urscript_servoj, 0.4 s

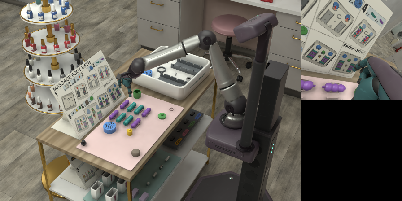R joints 11 36 45 85 -66 57 79, 634 130 119, 0 -1 -100, 92 -39 0, 56, tips 15 -2 125, 15 95 126, 6 43 74, -10 40 66, -21 39 60. Torso joints 548. Base. Camera -449 1700 1474, 41 -69 -60, -86 -51 0
servoj([0.1984, 0.6293, 0.7928, 1.4858, -1.1459, 0.9900, 1.3710])
rq_move(106)
set_thumb([0.015, -0.002, 0.125])
set_index([0.015, 0.095, 0.126])
set_middle([0.006, 0.043, 0.074])
set_ring([-0.010, 0.040, 0.066])
set_little([-0.021, 0.039, 0.060])
set_torso([0.548])
set_base([0.000, 0.000, 0.0000])

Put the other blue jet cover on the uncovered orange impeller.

servoj([0.1578, 0.6802, 0.8942, 1.5009, -1.1821, 0.8650, 1.1705])
rq_move(107)
set_little([-0.021, 0.039, 0.059])
set_torso([0.549])
